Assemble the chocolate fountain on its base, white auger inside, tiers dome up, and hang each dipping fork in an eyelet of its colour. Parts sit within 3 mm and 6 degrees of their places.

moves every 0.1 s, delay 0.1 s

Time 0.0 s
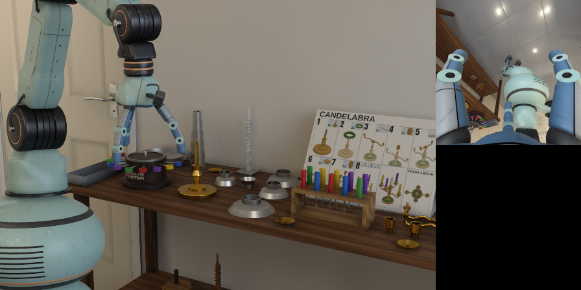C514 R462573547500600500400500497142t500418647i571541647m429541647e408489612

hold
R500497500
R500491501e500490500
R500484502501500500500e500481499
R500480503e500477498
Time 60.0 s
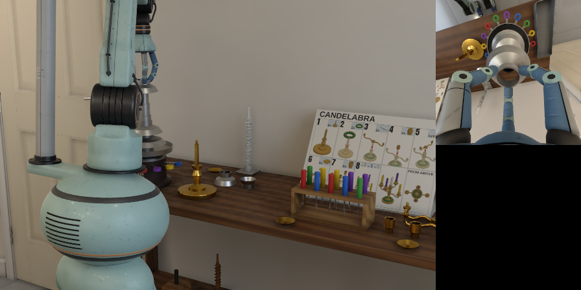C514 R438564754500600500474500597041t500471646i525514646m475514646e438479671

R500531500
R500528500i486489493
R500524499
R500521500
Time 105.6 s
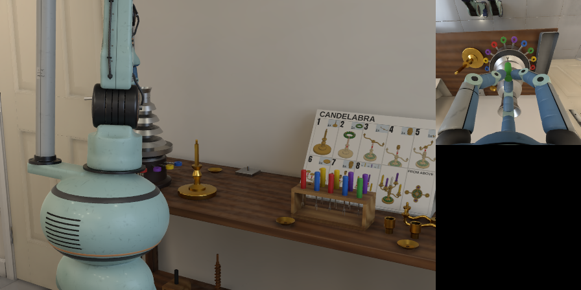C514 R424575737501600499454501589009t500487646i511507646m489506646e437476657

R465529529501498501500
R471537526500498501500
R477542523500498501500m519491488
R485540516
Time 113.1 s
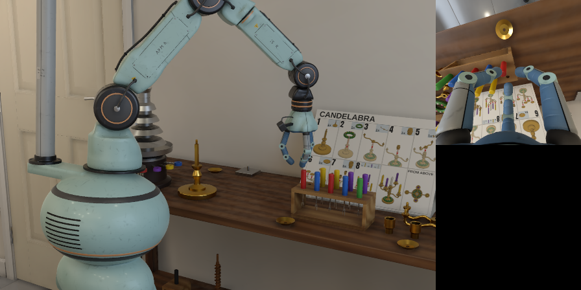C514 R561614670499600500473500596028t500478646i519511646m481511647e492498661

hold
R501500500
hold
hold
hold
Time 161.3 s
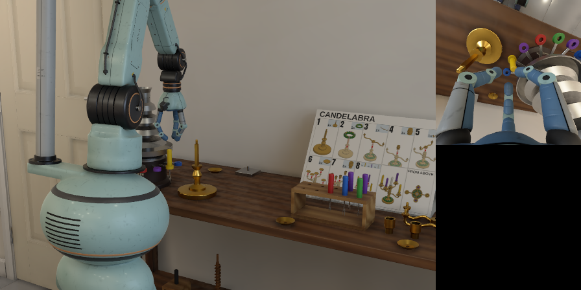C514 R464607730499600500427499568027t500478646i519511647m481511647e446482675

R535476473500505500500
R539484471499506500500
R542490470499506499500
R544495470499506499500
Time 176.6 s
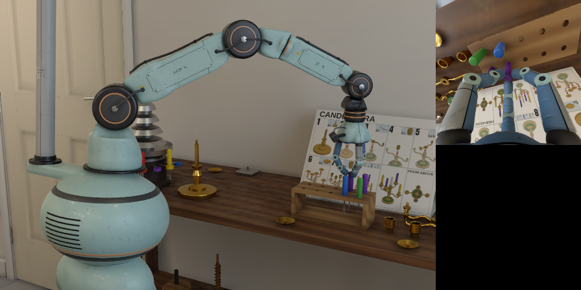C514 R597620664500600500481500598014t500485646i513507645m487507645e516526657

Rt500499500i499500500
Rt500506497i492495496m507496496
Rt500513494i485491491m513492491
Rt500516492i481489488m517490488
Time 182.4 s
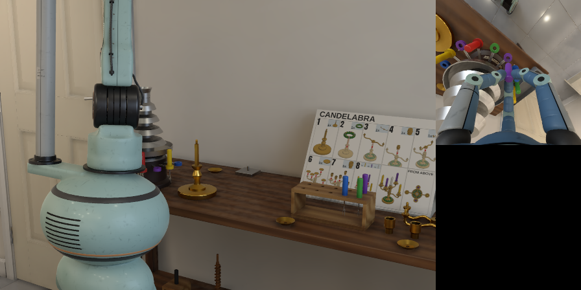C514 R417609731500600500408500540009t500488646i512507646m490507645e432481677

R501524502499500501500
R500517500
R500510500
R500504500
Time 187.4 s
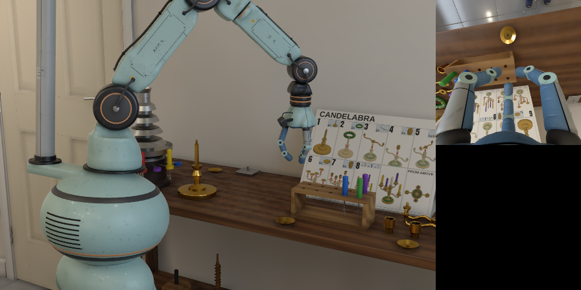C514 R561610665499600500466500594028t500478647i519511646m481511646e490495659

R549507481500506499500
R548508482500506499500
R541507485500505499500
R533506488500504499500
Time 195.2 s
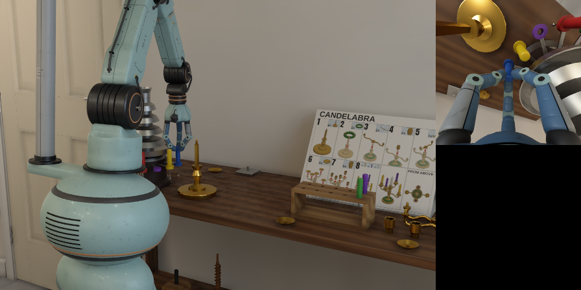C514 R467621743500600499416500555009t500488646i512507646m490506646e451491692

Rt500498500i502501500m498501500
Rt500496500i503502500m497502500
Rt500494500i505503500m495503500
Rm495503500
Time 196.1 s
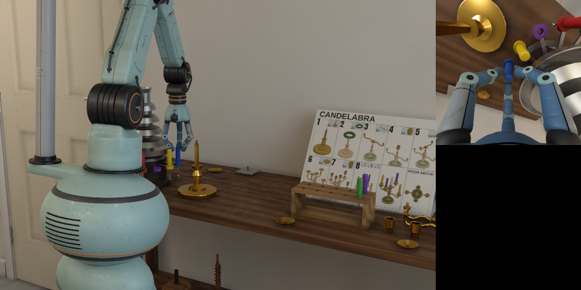C514 R467621743500600499416500555024t500480646i518511646m482510646e451491692

R500495500
R502487499t500498500i501500500m499501500
R505475497500501500500
R513466492500503500500t500499500
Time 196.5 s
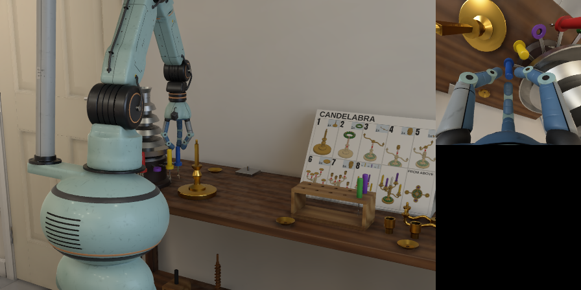C514 R467619743500600499416500554025t500479646i518511646m482510646e451489690

R525464486500504500500
R535468481499504500500
R541475477499505500500
R544482475500505500500
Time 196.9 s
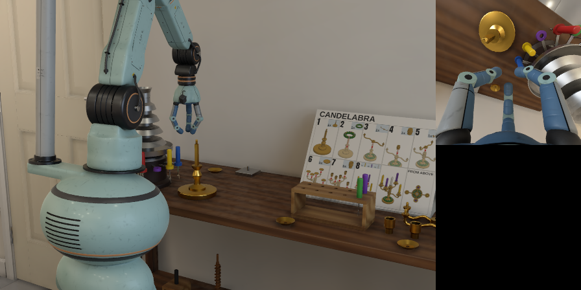C514 R477603737500600499419500559027t500478646i519511646m481511646e450484678

R546487474500505500500
R547491474499505499500
R547494473499505499500
R546497473500506499500
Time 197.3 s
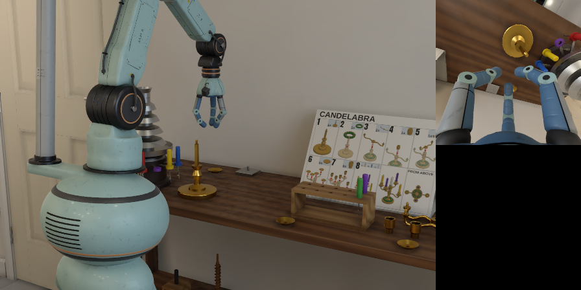C514 R497597726499600499424500565027t500478646i519511646m481511646e454482672

R547499472500506499500
R547501472500506500500
R547502472499506500500
R547503472499506499500
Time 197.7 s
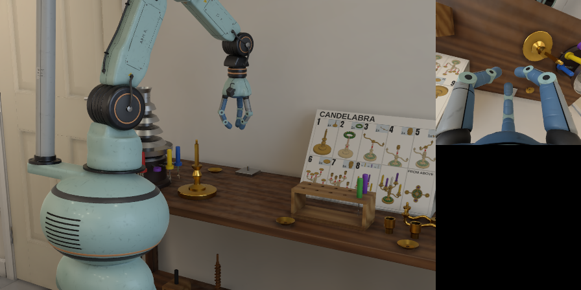C514 R518596714499600500430499571027t500478646i519511646m481511646e462484670

R546504472500506499500
R546506471500506499500
R547507471500506499500
R547507472500506499500
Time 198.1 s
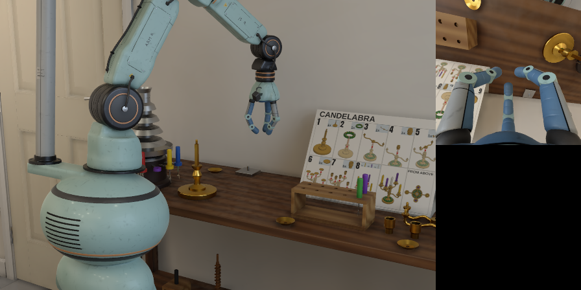C514 R536597703499600500436499577027t500478646i519511646m481511646e473488669

R545508472499506499500
R545509471499506499500
R545510471500506499500
R545510472500506499500
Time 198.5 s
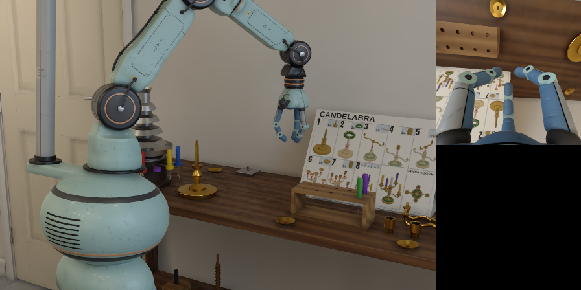C514 R559601688499600500444500583027t500478646i519511646m481511646e487496667

R546511471500505499500
R545512471500505499500
R545512472500505499500
R544513472500505499500
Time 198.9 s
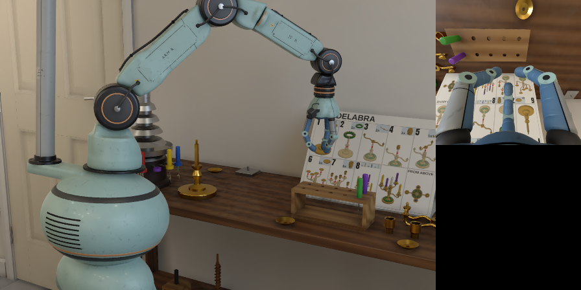C514 R579605675499600500451500587027t500478646i519511646m481511646e501507662

R543514472500505499500
R541514473500504499500
R534513478500503499500
R524510484
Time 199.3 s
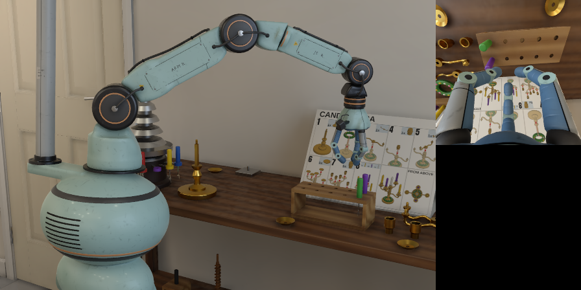C514 R596611664499600500457500590027t500478646i519511646m481511646e515525656

R514505491500501499500
R506502497
hold
hold
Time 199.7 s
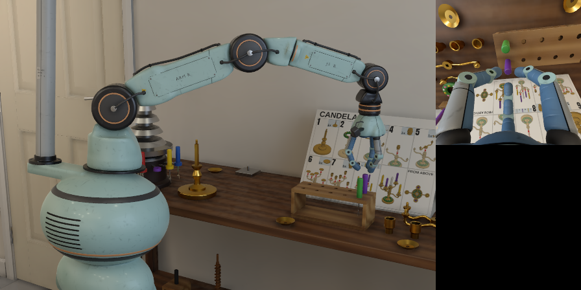C514 R605614658500600500459500591027t500478646i519511646m481511646e520535653

hold
hold
hold
R500502500
R500505500t500505500i496498500m504497500
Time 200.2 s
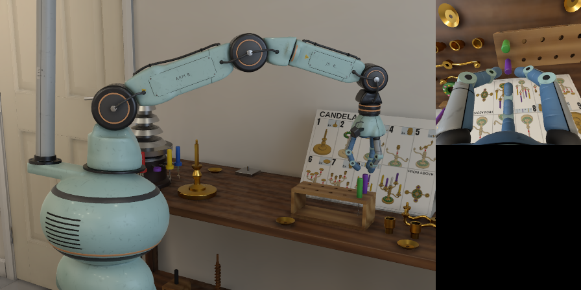C514 R605614658500600500459500591027t500478646i519511646m481511646e520535653

R500511500t500503500i499499500m501499500
R500514500t500506498i493496497m507496497
R500512500t500504500i496498500m504498500
R500507501
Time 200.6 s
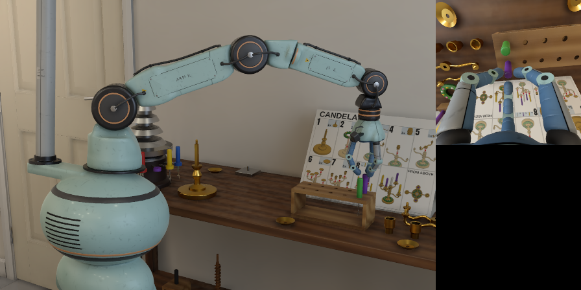C514 R605618658500600500459500591020t500482646i516509646m484509646e521536653

R500503501t500502501
Rt500504501i497498501m503498501
Rt500504500i496498500m504498500
Rt500504498i495497497m505497497
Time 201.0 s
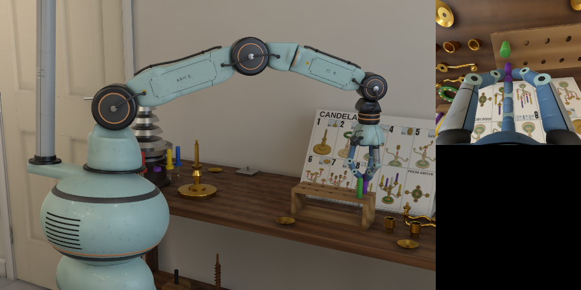C514 R605620658500600500459500591013t500486647i513508647m487507647e521537653

Rt500509494i489493492m512493492
R500498500t500511493i486492490m514492490
R500492500t500512493i485491490m515491490
R500479500t500513493i484491490m516491490
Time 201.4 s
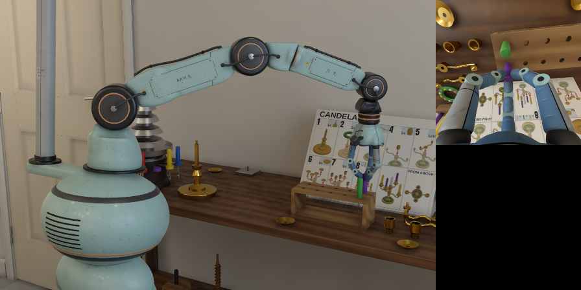C514 R605620658500600500459500591010t500487646i512507645m489507646e521537653

R499467500
R493458502
R485456505i484491490m516490490
R470463510
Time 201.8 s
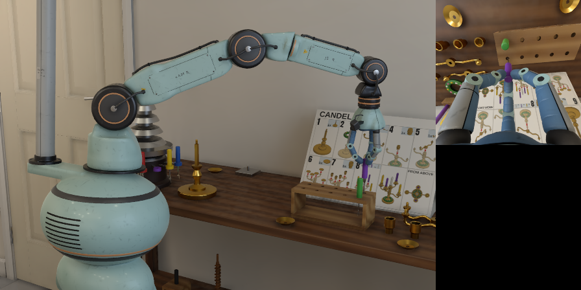C514 R605609659500600500459500591010t500487646i511507645m489507645e518530653

R457475514
R449482516
R448488517
R449492518
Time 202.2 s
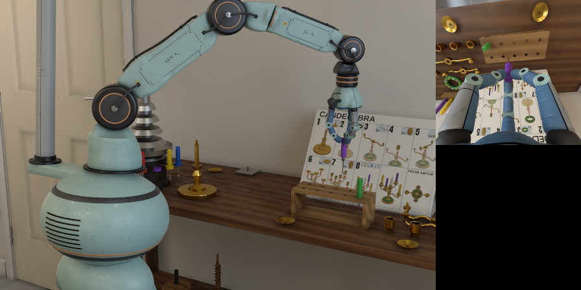C514 R587595664501600500459500591010t500487646i511507645m489506645e504508656

R449495518
R449496519
R448497520
R448498520
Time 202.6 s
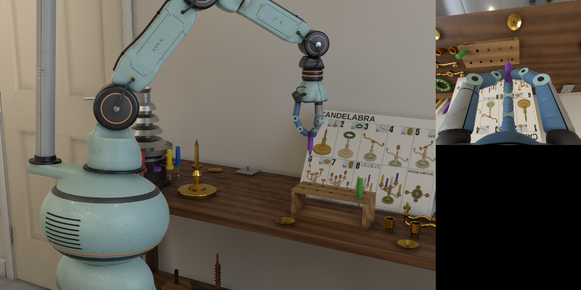C514 R568592671501600500459500591010t500487646i511507645m489506645e486493660

R449499520
R449500520
R450500521
R450501522
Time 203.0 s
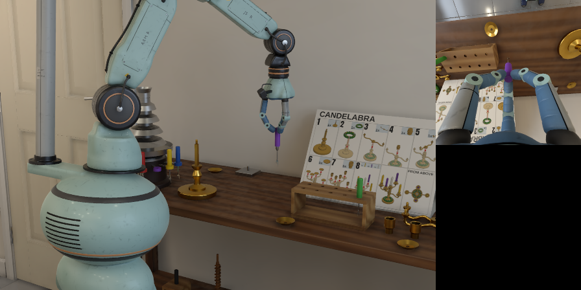C514 R542592681501600500459500591010t500487646i511507645m489506645e470484661

R450502521
R450503521
R451503522500500501500
R451503523
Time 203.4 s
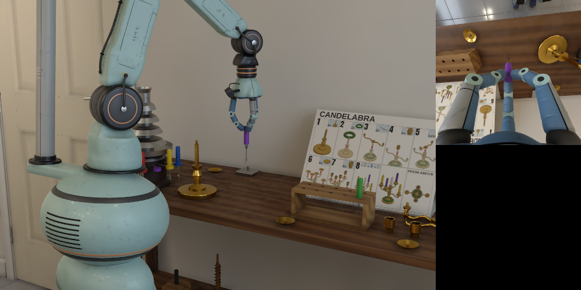C514 R520593691501600500459500591010t500487646i511507645m489506645e455479660

R451504523
R451505524
R452505524500500501500
R452506525
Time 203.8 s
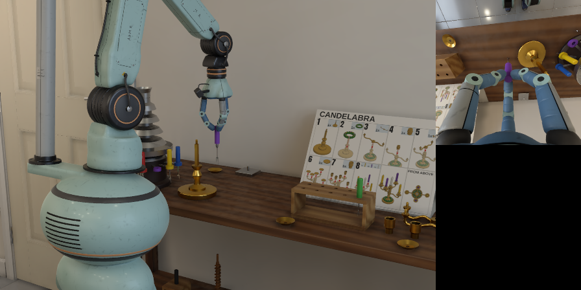C514 R498594701501600500459501591010t500487646i511507645m489506645e445477658

R452506526
R453507526
R453507526
R453508526
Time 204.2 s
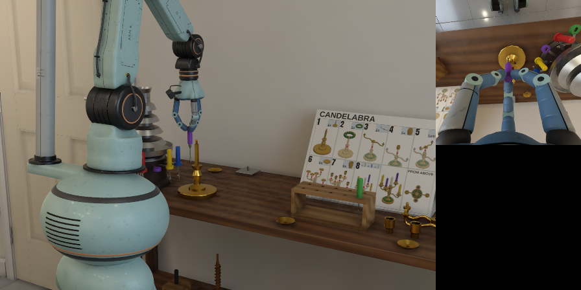C514 R476597712501600500460501591010t500487646i511507645m489506645e442476657

R455508526
R460508525
R468507521
R480505514
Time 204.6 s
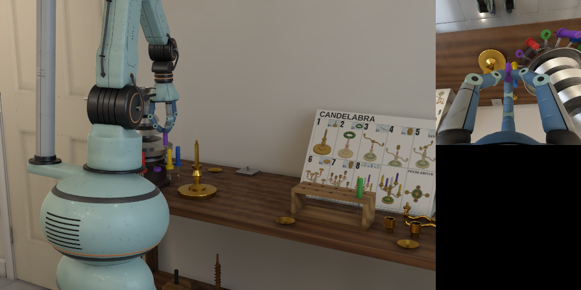C514 R456601722501600500459501591010t500487646i511507645m489506645e441477662

R490502507
R497501503
hold
hold
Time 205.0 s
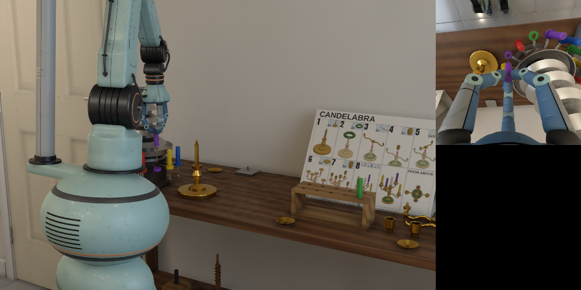C514 R451602726500600500459500591010t500487646i511507645m489506645e441478666

hold
hold
R500502500
R500505501
R500510501
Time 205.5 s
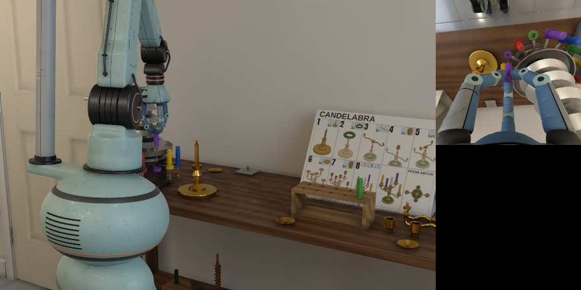C514 R451602726500600500459500591010t500487646i511507645m489506645e441478666

R500515501
R500522500
R500528499
R500528499
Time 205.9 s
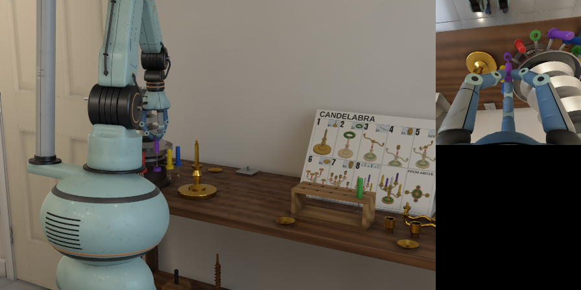C514 R451609727500600500459500591010t500487646i511507645m489506645e442480672

R500524500
R500517500
R500510500
R500504500
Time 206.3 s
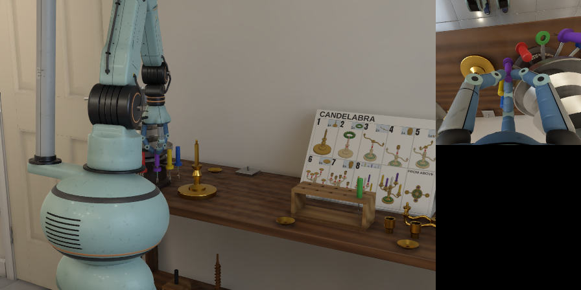C514 R451619727500600500459500591010t500487646i511507645m489506645e444484681

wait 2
Rt500510495i488493493m512492492
Rt500503499i496497498m504497498
Rt500499500i501500500m499501500
Rt500497500i503502500m498502500
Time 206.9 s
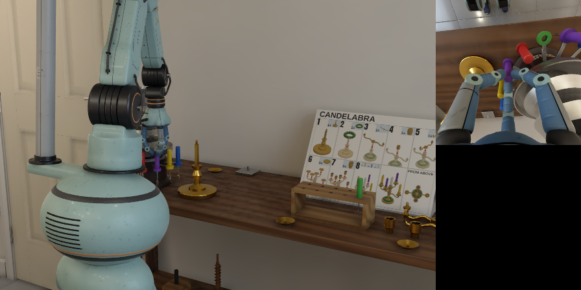C514 R451621727500600500459500591010t500487646i512507645m488507646e444484682

Rt500496500i503502500m497502500
hold
Rt500497500i502501500m497501500
Rt500498500i502501500m498501500
Ri502501501m498501501
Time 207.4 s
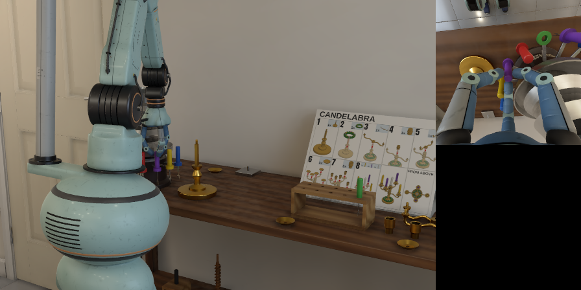C514 R451621727500600500459500591019t500482646i515509646m485509646e444484682

Rt500498501i502501501
R500499500
R500496500t500499500
R501492499t500498500i502501500m498501500
R504481496
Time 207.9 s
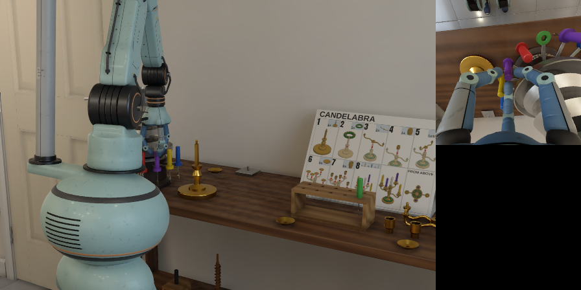C514 R451620727500600500459500591024t500480647i517510646m483510647e444484681

R510471491500501500500
R521468483
R531472475500501500500
R539478471
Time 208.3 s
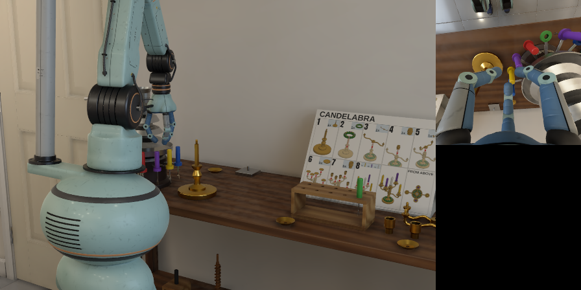C514 R458608721500600501460499592028t500478647i519511646m481511647e443479669

R542485469499501500500
R544490469499502500500
R547493469
R548496469499501499500
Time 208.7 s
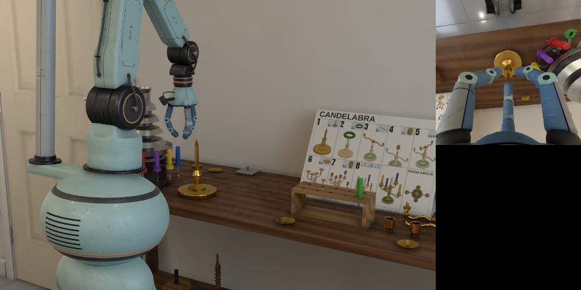C514 R476601708499600501462499593028t500478647i519511646m481511647e442477658

R548499470499501499500
R548501471499502499500
R549501472
R549502472499502499500
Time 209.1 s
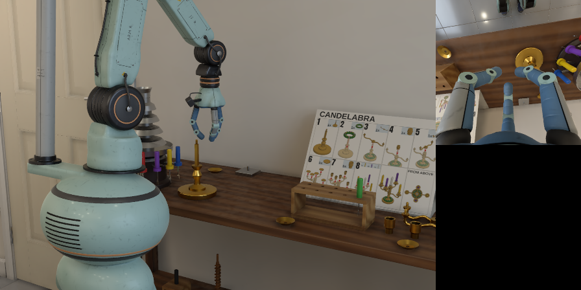C514 R497600695499600501464499593028t500478647i519511646m481511647e446477658

R549504472
R549505473500501499500
R551505474500502499500
R550506475499502499500
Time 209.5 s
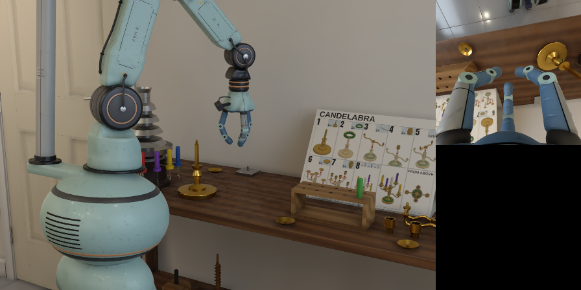C514 R518602683499600501466498594028t500478647i519511646m481511647e457480660

R551507475
R551507475499501499500
R551507476499502499500
R550508477
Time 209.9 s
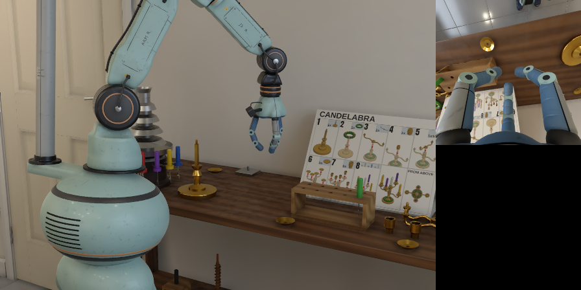C514 R538604673499600501468499595028t500478647i519511646m481511647e473485660

R551509477500501499500
R551509478500502499500
R551509479
R552510480
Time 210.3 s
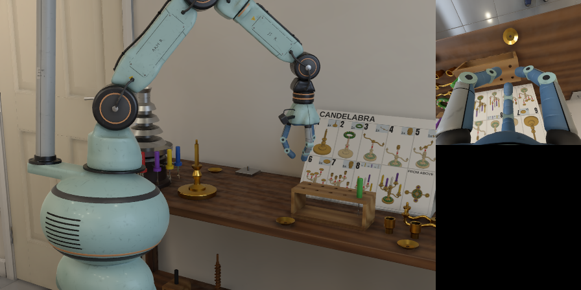C514 R563607662499600500471499596028t500478647i519511646m481511647e489495657

R552510480500501499500
R552510480500502499500
R551510482
R544510485
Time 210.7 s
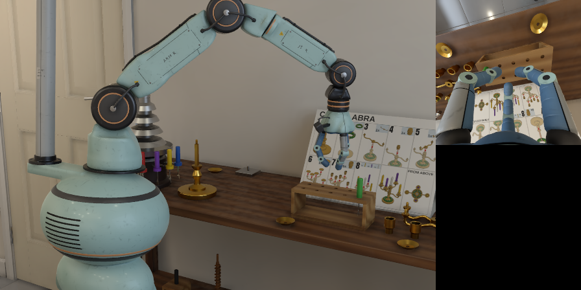C514 R582611654499600501472499596028t500478647i519511646m481511647e505510652

R537509488
R523505492500501499500
R512503496
hold
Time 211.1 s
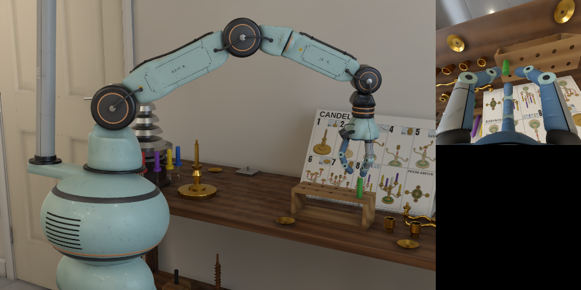C514 R599614648499600500473499596028t500478647i519511646m481511647e516525649

hold
hold
hold
hold
R500502500
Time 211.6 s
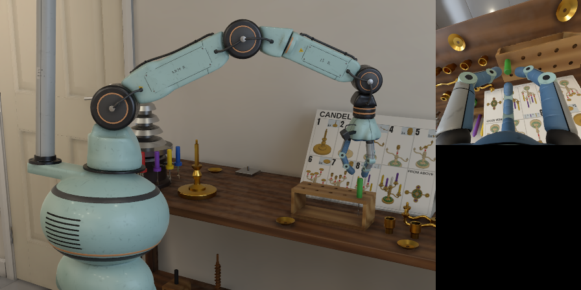C514 R599614648500600500473500596028t500478647i519511646m481511647e516526649

R501505500t500506500i495497500m505497500
R501511501t500504499i498499499m502499499
R501515501t500507497i492496496m508495496
R501513501t500505500i496498500m504498500
